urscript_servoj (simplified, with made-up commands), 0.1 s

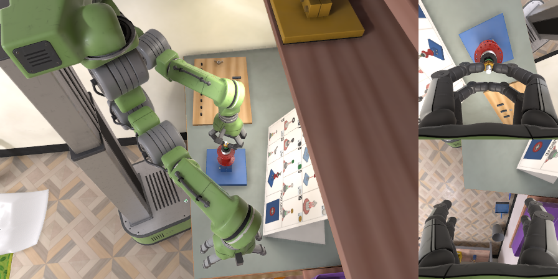R joints 75 -8 92 32 112 157 48, 192 -623 262, 0 0 -100, 98 -18 0, 126, tips 18 -74 147, 18 74 147, -18 74 147, -18 -74 147. L joints -61 18 67 12 41 -119 54, 337 -267 169, 0 0 -100, -68 73 0, 11, tips 19 14 130, 18 -13 131, -18 -6 128, -18 6 128. Torso joints 776. Base. Camera 110 -768 1062, 16 51 -85, 92 -38 -5
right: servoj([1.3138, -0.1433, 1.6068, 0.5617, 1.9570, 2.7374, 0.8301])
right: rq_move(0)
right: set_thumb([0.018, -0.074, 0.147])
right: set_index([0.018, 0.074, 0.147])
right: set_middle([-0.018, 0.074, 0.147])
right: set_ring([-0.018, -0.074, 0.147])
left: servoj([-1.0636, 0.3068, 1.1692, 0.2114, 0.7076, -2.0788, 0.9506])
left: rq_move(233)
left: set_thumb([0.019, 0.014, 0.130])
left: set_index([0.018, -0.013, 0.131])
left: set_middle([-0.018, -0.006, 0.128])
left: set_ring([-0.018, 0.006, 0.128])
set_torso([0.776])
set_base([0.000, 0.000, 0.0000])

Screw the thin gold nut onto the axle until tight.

right: servoj([1.3134, -0.1431, 1.6072, 0.5608, 1.9564, 2.7379, 0.8301])
left: servoj([-1.0659, 0.3524, 1.0699, 0.2845, 0.7169, -2.1016, 0.4503])
left: rq_move(255)
left: set_thumb([0.019, 0.005, 0.126])
left: set_index([0.018, 0.002, 0.122])
left: set_middle([-0.018, 0.002, 0.123])
left: set_ring([-0.018, -0.002, 0.123])
set_base([0.000, 0.000, 0.0003])
